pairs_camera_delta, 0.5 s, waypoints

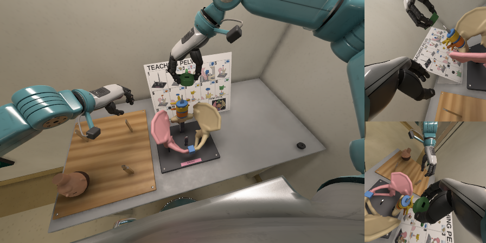R 15 -144 428, 11 55 83, -99 7 9, 40, tips 15 18 124, 24 74 125, 6 73 125. L -206 -54 471, 2 28 96, -50 84 -23, 32, tips 15 -23 125, 23 -70 126, 7 -70 125. Base. Head -15 55. Camera 576, 0 -57 -82

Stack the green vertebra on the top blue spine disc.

R: position x=-16 y=+28 z=-10 rotation rx=+0.0 ry=-8.9 rz=-12.8 grip=-15 thumb thumb_x=+1 thumb_y=+13 thumb_z=-2 index index_x=-1 index_y=-7 index_z=-1 middle middle_x=+0 middle_y=-7 middle_z=-2 | L: position x=+0 y=+0 z=+0 grip=-1 thumb thumb_x=+0 thumb_y=+0 thumb_z=+0 index index_x=+0 index_y=+0 index_z=+0 middle middle_x=+0 middle_y=-1 middle_z=+0 | base forward=+0 left=+0 turn_left=+0.0
